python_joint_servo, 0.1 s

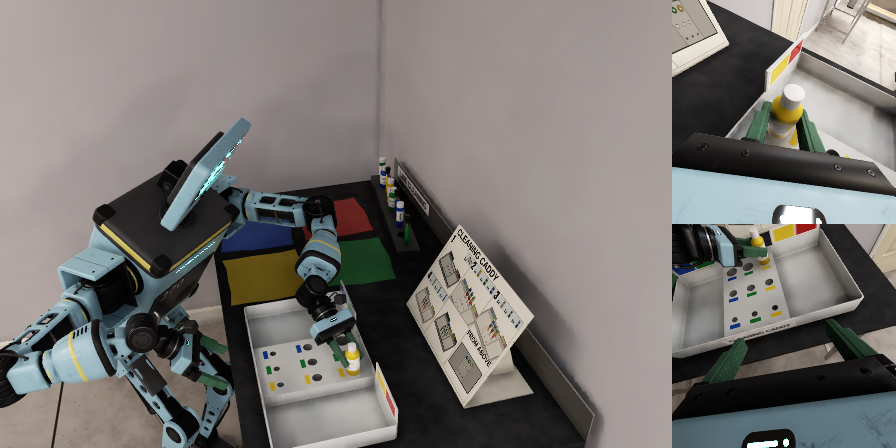R joints 125 87 -80 136 -91 50 -166, 468 -272 153, 61 48 -64, 62 -78 0, 110. L joints 126 16 -102 87 -144 45 -105, 696 -39 81, 78 -39 -49, -44 -90 0, 35. Torso joints 341. Base. Camera 1242 -1085 1216, -42 74 -53, 88 48 -2
right.servo_j([2.178, 1.515, -1.389, 2.366, -1.596, 0.870, -2.893])
right.gripper.move(0.110)
left.servo_j([2.193, 0.278, -1.785, 1.520, -2.520, 0.784, -1.838])
left.gripper.move(0.035)
torso.move(0.341)
base.move(0.000, 0.000, 0.000)

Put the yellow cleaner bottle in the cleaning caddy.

left.servo_j([2.188, 0.278, -1.785, 1.519, -2.527, 0.783, -1.835])
left.gripper.move(0.029)
